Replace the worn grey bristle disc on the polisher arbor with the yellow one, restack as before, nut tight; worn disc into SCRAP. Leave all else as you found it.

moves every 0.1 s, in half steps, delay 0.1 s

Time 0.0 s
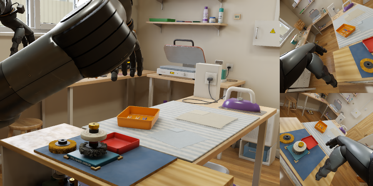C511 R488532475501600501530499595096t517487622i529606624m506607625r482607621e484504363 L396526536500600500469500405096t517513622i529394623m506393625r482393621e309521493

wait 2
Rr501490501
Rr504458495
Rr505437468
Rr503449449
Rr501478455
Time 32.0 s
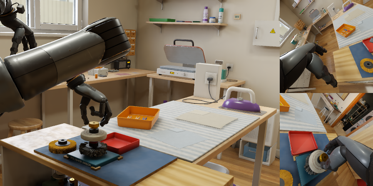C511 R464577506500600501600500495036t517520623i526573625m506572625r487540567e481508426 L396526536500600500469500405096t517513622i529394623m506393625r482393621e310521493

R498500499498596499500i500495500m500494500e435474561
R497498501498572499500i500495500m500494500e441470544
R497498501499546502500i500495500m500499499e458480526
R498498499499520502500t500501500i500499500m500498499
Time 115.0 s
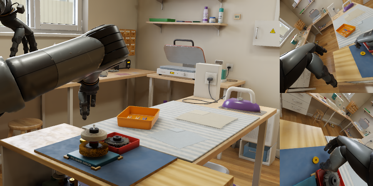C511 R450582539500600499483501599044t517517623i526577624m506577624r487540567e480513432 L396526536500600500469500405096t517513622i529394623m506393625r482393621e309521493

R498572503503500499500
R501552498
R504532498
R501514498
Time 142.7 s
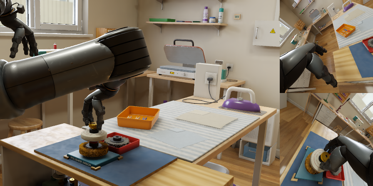C511 R464579506501600500430501572044t516516623i526577624m506577625r487540566e493514404 L396526536500600500469500405096t517513622i529394623m506393625r482393621e309521493

R497500501500392500500i500496500
R500500500500392500500t500505500i500496500m500495500e466528599
R500500500498394499500t500504500i500496500m500495500
R500498500498410499500t500499500i500496500m500495500
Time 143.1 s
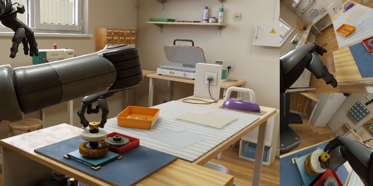C511 R464579506500600501400500501035t517521624i526573624m506572625r487540566e488522422 L396526537500600500469500405096t517513622i529394623m506393625r482393621e309521493

R500500500498434499500t500498500i500496500m500495500e463510557
R500500500499474497500i500496500m500495500
R501500498499514497500i500499500m500499500
R502500497499554497500t500506499i500499500m500499499
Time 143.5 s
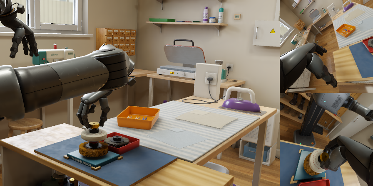C511 R464579506499600501411500455032t517519624i525569624m506567625r487540566e482524434 L395526537500600500469500405096t517513622i529394623m506393625r482393621e309521493

R501500498498586499500t501513498i500497499m500496498r500500498e540480431
R501500498498602499500t502517496i500494498m500493497r500500497
R498500499498608499500t502515497i499493498m500492497
R498500499500608500500i499492498m500491497r500500497e526466408
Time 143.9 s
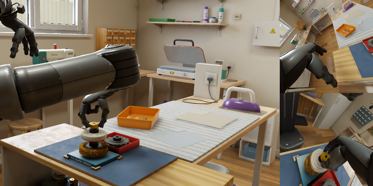C511 R464579506500600500400501510028t516523623i525568624m506567624r487540565e489521421 L396526537500600500469500405096t517513622i529394623m506393625r482393621e309521493

R499500497501604498500r500500497
R499500497501596498500e506464433
R501502498500584500500t503514497r500500497
R499502497500576500500
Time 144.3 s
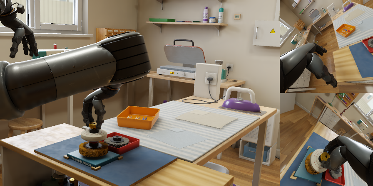C511 R464579506501600499436501577028t516523623i525568624m506567624r487540561e493514403 L396526537500600500469500405096t517513622i529394623m506393625r482393621e309521493

R499502497500574500500
R498502499501574498500r500501498
R498502499501576498500e498494499
R498502499501584498500
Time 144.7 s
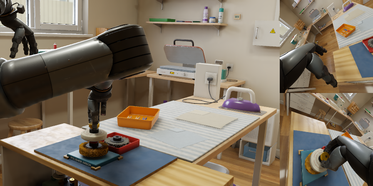C511 R464579507500600499487501599027t516523623i525568624m506566624r487540559e493511398 L396526537500600500469500405096t517513622i529394623m506393625r482393621e309521493

R498502499501594498500r500501499e489492540
R498502499501602498500
R497502501499606497500
R497502501498608499500e464484590
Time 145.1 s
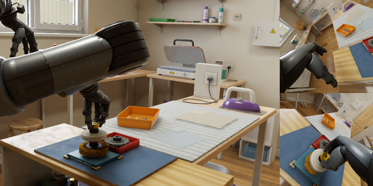C511 R464579507500600500553500585027t517523623i525568624m506566624r487542557e491510405 L396526536500600500469500405096t517513622i529394623m506393625r482393621e309521493

R499500502499608497500
R499500502499608497500
R499500502499608497500e448498585
R499500502499608497500
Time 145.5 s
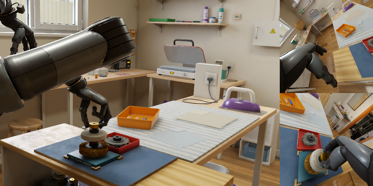C511 R464579507499600500598501519027t516523623i525567624m506566624r487542557e483508424 L396526536500600500469500405096t517513622i529394623m506393625r482393621e310521493

R499500502499606497500t502513498i499494499m500493498r500501500e443500571
R499500502498590499500t501506499i500497499m500497499e443486555
R499498502499566497500t500499500i500500499m500500499r500499500
R499498502499526497500i500501500m500501500r500499500
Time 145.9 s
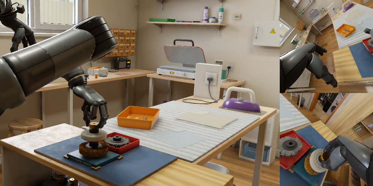C511 R464580506499600500584501446028t516523623i525568624m506567624r486543557e471507438 L396526536500600500469500405096t517513622i529394623m506393625r482393621e309521493

R499500502500486500500t501498500i500501500m500501500
R500498500500448500500t501497500i500502500m500501500e516484474
R500498500500414500500t500496500i500503500m500503500
R499500502500398500500t500495500i501506500m500508499r500499504
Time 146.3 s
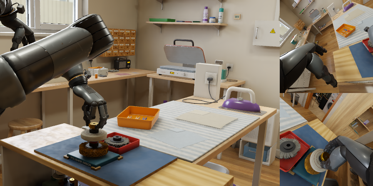C511 R464580507500600500587500451033t516521623i526570624m506570625r487542557e471506437 L396526537500600500469500405096t517513622i529394623m506393625r482393621e309521493

R500502500502394501500t500497501m500508500r500498506e548488429
R501500498502394501500t500499500m500505500r500498506
R498500499502394501500r500500506
R498502499501394503500i500501501e547514411
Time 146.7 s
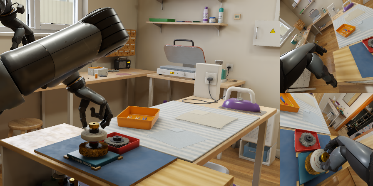C511 R464579507500600500596500529044t516516624i526576624m506577624r487540562e481503423 L396526537500600500469500405096t517513622i529394623m506393625r482393621e309521493

R499500497499394502500
R501500498502396501500r500500501
R501500498501398503500e520514433
R501500498501408503500
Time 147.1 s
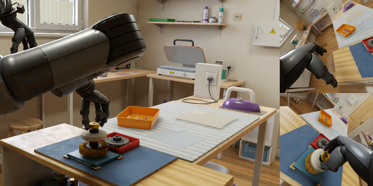C511 R463579506501600500545500589044t516517623i526577625m506578624r487540566e490507404 L396526536500600500469500405096t517513622i529394623m506393625r482393621e309521493

R503498499501422503500
R504500500501430503500
R502500501502432501500
R502500501502432501500
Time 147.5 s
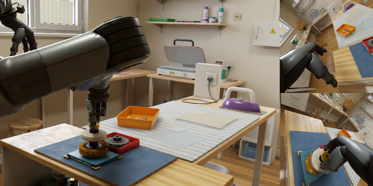C511 R464580506500600499484501599044t516517623i526577625m506578624r487540566e491508398 L396526536500600500469500405096t517513622i529394623m506393625r482393621e310521493

R500498500500430500500e507526523
R498500499500422500500e511546535
R499500497499410502500
R500500500499400502500t500504500i499495499m500496500
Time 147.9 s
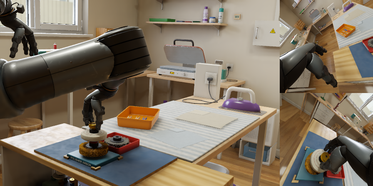C511 R464579506501600500435500576044t516517623i526577625m506578624r487540566e493514403 L396526536500600500469500405096t517513622i529394623m506393625r482393621e309521493

R499500502500396500500i499494499m500495500
R498500499500394500500t500504500
R501500498500392500500t500504500i500496500m500495500
R501500498498402499500t500499500i500497500m500495500e454520587
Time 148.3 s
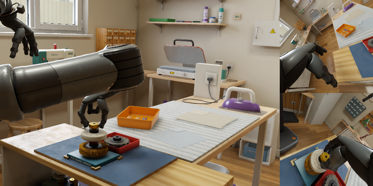C511 R464579506500600501400500509035t516520623i526572624m506573624r487540566e489522420 L396526537500600500469500405096t517513622i529394623m506393625r482393621e309521493

R500500500498424499500i500497500
R500498500499450497500i500497500m500495500
R501500498499476497500i500501500m500496500
Rm500495500
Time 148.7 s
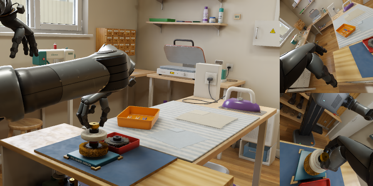C511 R464579506499600501412499453032t516519623i525568624m506568624r487540566e482525434 L396526537500600500469500405096t517513622i529394623m506393625r482393621e309521493

Rt501505500i500499500m500499500
Rt501511498i500495499m500497498r500500497
R500500500498506499500t501516497i499493499m500494497
R500500500498522499500t501513497r500500497
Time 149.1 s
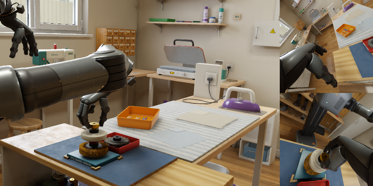C511 R464579506500600501413500450030t517521623i525568624m506567625r487540566e481526435 L396526537500600500469500405096t517513622i529394623m506393625r482393621e309521493

R501500498500544500500t501509498i500496499m500495498r500500497e523488467
R499500497501574498500r500500497
R499500497499598497500t502510498i500495499m500494498r500500497
R501500498500608500500t502512498r500500497e540472403
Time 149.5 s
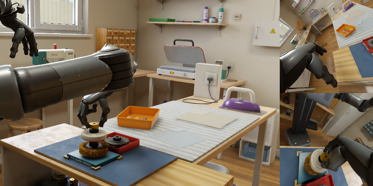C511 R464579506501600500402501482029t516522623i525567624m506567624r487540561e486523427 L396526537500600500469500405096t517513622i529394623m506393625r482393621e309521493

R501500498500606500500t502514498i500494499m500493498
R501502498500604500500r500501498
R501502498500600500500e510466426
R501502498501588498500r500501499
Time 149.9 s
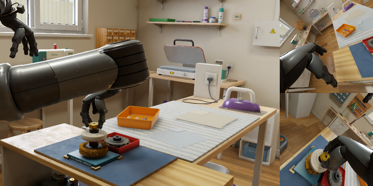C511 R464579506501600499419501558028t516523623i525568624m506567624r487541558e493518408 L396526536500600500469500405096t517513622i529394623m506393625r482393621e309521493

R501504498501578498500
R499504497500574500500r500501499
R498504499500574500500e499490483
R498504499501574498500
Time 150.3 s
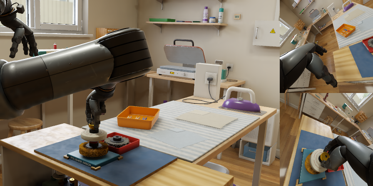C511 R464579506500600499468501595028t516523623i525568624m506567624r487542557e493513399 L396526536500600500469500405096t517513622i529394623m506393625r482393621e309521493

R498504499501578498500
R500504500500588500500e493494531
R500504500498596499500
R500504500499604497500
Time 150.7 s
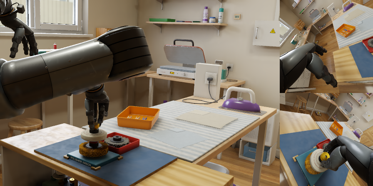C511 R464579507499600500528500596028t516523623i525568624m506567624r487542557e493512400 L396526536500600500469500405096t517513622i529394623m506393625r482393621e310521493

R500504500499608497500e470484585
R500502500499606497500
R500502500498606496500t503513497r500501499
R500502500497608498500
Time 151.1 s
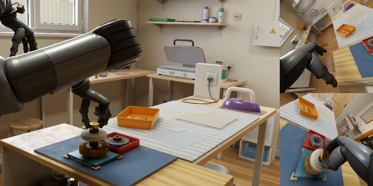C511 R464579507499600501588500548028t516523623i525568624m506567624r487542557e487509416 L396526536500600500469500405096t517513622i529394623m506393625r482393621e310521493

R500502500498608499500e449504584
R499502502499606497500e443496575
R499502502497600498500t502509499i500496499m500496499e434482565
R499500502498578499500t501502500i500499500m500499500e446482547
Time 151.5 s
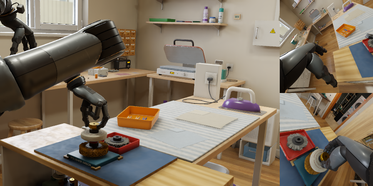C511 R464580506500600501595501469028t516522623i525567624m506567624r486543556e476509434 L396526536500600500469500405096t517513622i529394623m506393625r482393621e309521493

R499500502499548497500t500499500i500501500m500501500
R500500500500506500500t500498500i500501500m500501500
R500502500499468502500t500498500i500502500m500501500
R500500500500430500500t500497500i500502500m500502500
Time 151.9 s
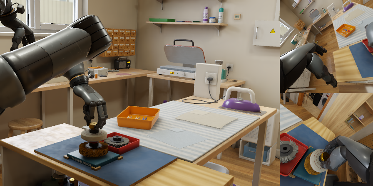C511 R464580507500600500578500438031t516521624i526569625m506569625r486543556e470507439 L396526537500600500469500405096t517513622i529394623m506393625r482393621e309521493

R499500502500404500500t500494500i501507500m500508500r500499503e537480447
R500500500500396500500t501496500m500508499r500498506
R498500499502396501500t501498500m500505500r500498507
R498500499502396501500i500502500r500498506e550500418
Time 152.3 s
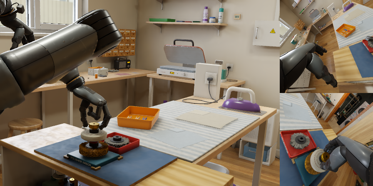C511 R464580507500600500600500498042t516516624i526575625m506575625r487542559e477504429 L395526537500600500469500405096t517513622i529394623m506393625r482393621e309521493

R501500498501394503500r500499505
R501500498501396503500
R501500498502396501500t500505500i500496500m500496500r500500502e535516416
R501500498502396501500i500495500m500495500
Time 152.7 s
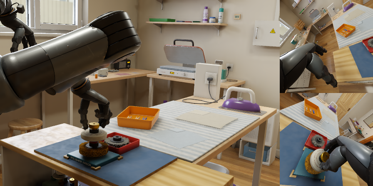C511 R464580507500600500571500570044t517516624i526577625m506577625r487540566e488506411 L396526536500600500469500405096t517513622i529394623m506393625r482393621e309521493

R500500500501400503500t500505500m500495500
R503500499501412503500t500504500i500495500m500495500
R504498500501426503500t500504500i500495500m500495500
R502500501501434503500t500504500i500495500m500500499
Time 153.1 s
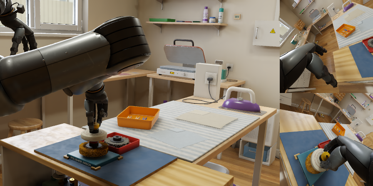C511 R464580506501600500504500600033t517522624i526571625m506571625r487540567e492508399 L396526536500600500469500405096t517513622i529394623m506393625r482393621e309521493

R500500500502442501500t500501500i500499500m500499500e495492509
R498498499500458500500t500507499i500497499m500496499r500500499
R500498500500494500500t501513497i500494498m500493498r500500497
R500500500500528500500t501515496i500493498m500493497
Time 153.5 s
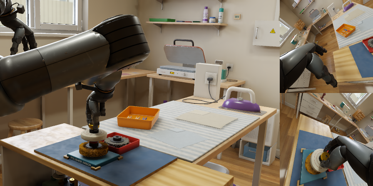C511 R464580506500600500463500593030t517523624i526569625m506569625r487540566e491507400 L396526536500600500469500405096t517513622i529394623m506393625r482393621e309521493

R500500500499552497500m500493498r500500497
R500500500499566497500t501514497r500500497e505508496
R500500500500574500500t501515497i499492499m500492498r500500497e509522505
R502500501500588500500r500500497
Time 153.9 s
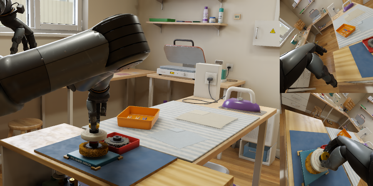C511 R464580506501600499496501600028t516524623i525569624m506569624r487540563e491508399 L396526536500600500469500405096t517513622i529394623m506393625r482393621e309521493

R502500501500602500500t502515496r500500497
R501500503501606498500
R502500501499606497500t502516496r500501498
R502500501498606499500e460486588
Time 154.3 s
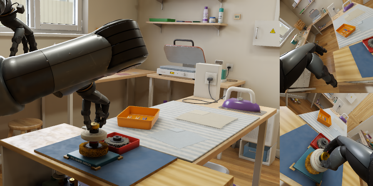C511 R464580507500600500564500577028t516524623i525568625m506568625r487540559e490509408 L396526536500600500469500405096t517513622i529394623m506393625r482393621e309521493

R502500501500606500500
R502498501499606497500r500501499e446488584
R502498501498606499500
R503498499498606499500e446500570
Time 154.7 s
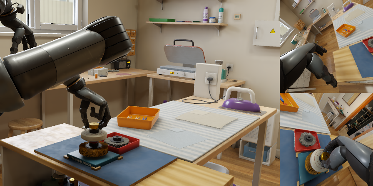C511 R464580507500600501600500508027t516524623i525567625m506568625r487541558e480507427 L396526536500600500469500405096t517513622i529394623m506393625r482393621e309521493

R503498499500598500500t502511498i500496499m500495498e440488560
R500498500500576500500t501503500i500499500m500499500e451486543
R500496500500546500500t500499500i500501500m500501500
R500498500499508502500t500499500i500501500m500501500
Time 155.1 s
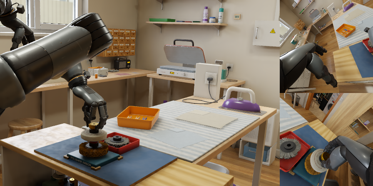C511 R464580507501600500581500441029t516523624i525568625m506569625r487542557e469506439 L396526537500600500469500405096t517513622i529394623m506393625r482393621e309521493

R500500500499470502500t500498500i500502500m500501500
R500500500502434501500t501498500i500503500m500502500
R501500498502410501500t501493500i501507500m500507500r500499503e534476448
R499500497500402500500t501494500i501507500m500507499r500499505
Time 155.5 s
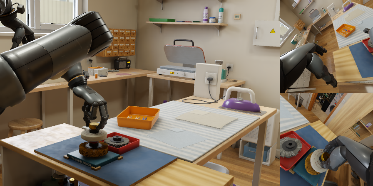C511 R464580507500600500590500457033t516521624i526571625m506571625r487542557e471504437 L396526537500600500469500405096t517513622i529394623m506393625r482393621e309521493

R498500499499402502500t500497500r500499505
R500500500499402502500m500501500r500499506
R501502498502402501500e547506419
R499502497501402503500r500500503
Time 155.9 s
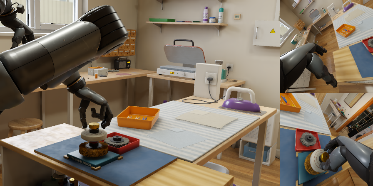C511 R464580507500600499595500531045t517516624i526577625m506577624r487540563e481502422 L396526536500600500469500405096t517513622i529394623m506393625r482393621e309521493

R498500499501400503500t500505500i500495500m500496500r500500502
R501500498501402503500t500506500i499494500m500494500e532520424
R501500498501404503500i499494500
R503500499501412503500t500505500i499494500m500494500
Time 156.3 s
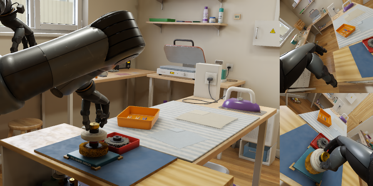C511 R464580506501600499547500588038t517519624i526574625m506574625r487540567e489506405 L396526536500600500469500405096t517513622i529394623m506393625r482393621e309521493

R503500499501420503500t500504500i499494500m500494500e504500474
R502498501501432503500t500504500i500499500m500494500
R500498500502446501500t500502499i500496499m500498499
R498500499502466501500t501509498i500494498m500497498r500500498
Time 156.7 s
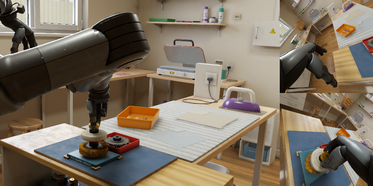C511 R464580506500600499488501599030t517523624i526570626m506568625r487540567e491506399 L396526537500600500469500405096t517513622i529394623m506393625r482393621e309521493

Rt501515496i499491498m500494497r500500497
R500498500t501517496i499491498m500493497r500500497
Ri499491498r500500497
Rm500493498r500500497
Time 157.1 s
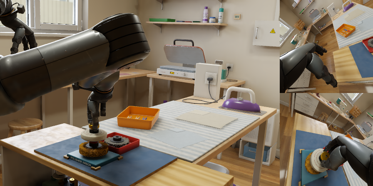C511 R464580506500600500473500596028t517524623i525569625m506568624r487540564e491507399 L396526536500600500469500405096t517513622i529394623m506393625r482393621e309521493

Rr500500497
Rr500500497
R498496499
Rr500501497
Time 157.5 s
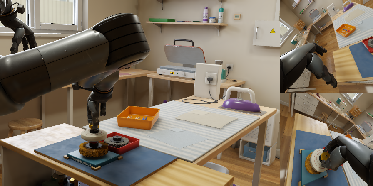C511 R464580506500600500474500596028t516524623i525568625m506568625r487540560e491507399 L396526536500600500469500405096t517513622i529394623m506393625r482393621e309521493

hold
hold
R500496500500518500500t502520495i499489497m500491497r500501499
R500496500500540500500t504532489i499483495m500485494
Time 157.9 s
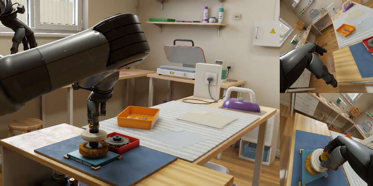C511 R464580506500600500474500596028t516524623i525568625m506568625r487541558e491507399 L396526537500600500469500405096t517513622i529394623m506393625r482393621e309521493

R500496500499558497500t505537485i498480493m500482492r500501500
R500496500499568497500t506538484i498479493m500481492r500501500
R499496502501564498500e493492519
R501496503502556501500r500501499
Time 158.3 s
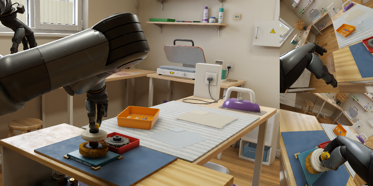C511 R464580506501600499513501599026t516525623i525568625m506567625r487542557e491507400 L396526537500600500469500405096t517513622i529394623m506393625r482393621e309521493

R501496503502548501500t506538484
R500496500500542500500
R500496500498540499500
R501496503500540500500
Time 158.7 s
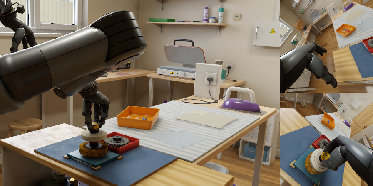C511 R464580506500600500549500587026t516525623i525568625m506567625r486543556e489505405 L396526536500600500469500405096t517513622i529394623m506393625r482393621e309521493

R502496501500538500500e486488531
R500496500500538500500
R502496501498538499500
R502496501499538497500
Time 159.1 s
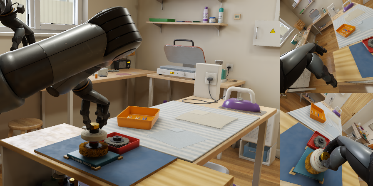C511 R464580507500600500572500569026t515525623i525567625m506567625r486543556e486503411 L396526537500600500469500405096t517513622i529394623m506393625r482393621e309521493

R500496500501540498500
R502496501500540500500e477488533
R502496501500538500500
R500496500500538500500
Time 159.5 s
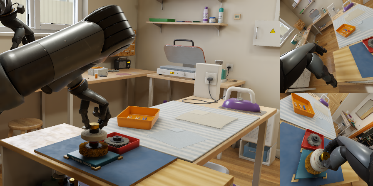C511 R464580507500600500589500545026t514525623i525567625m506567625r486543556e483502419 L396526537500600500469500405096t517513622i529394623m506393625r482393621e309521493

R500496500500540500500t509539484
R500496500498540499500
R500496500498538499500
R500496500500538500500
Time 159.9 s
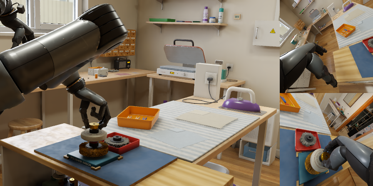C511 R464580507500600500599500517026t514525623i525567625m506567625r486543556e478501425 L396526537500600500469500405096t517513622i529394623m506393625r482393621e309521493

R500496500500538500500e479496527
R500494500500538500500
R500494500500530500500t511539484m500481491
R500496500500518500500
